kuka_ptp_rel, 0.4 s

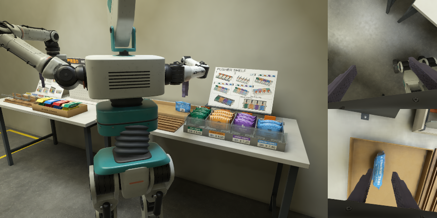R joints 84 55 -73 53 -100 98 131, 537 -521 146, -1 0 -100, -71 70 1, 46. L joints -22 126 35 107 123 -87 34, 397 332 291, 0 0 -100, 0 -100 0, 128. Torso joints 358. Base. Camera -926 147 531, 90 -31 -30, -32 -95 2

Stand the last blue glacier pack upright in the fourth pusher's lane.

R: PTP_REL {A1 -0.55, A2 -3.14, A3 -0.38, A4 -4.13, A5 -0.56, A6 -1.57, A7 -0.94}
L: PTP_REL {A1 -0.11, A2 0.03, A3 -0.01, A4 -0.10, A5 -0.01, A6 0.04, A7 -0.08}
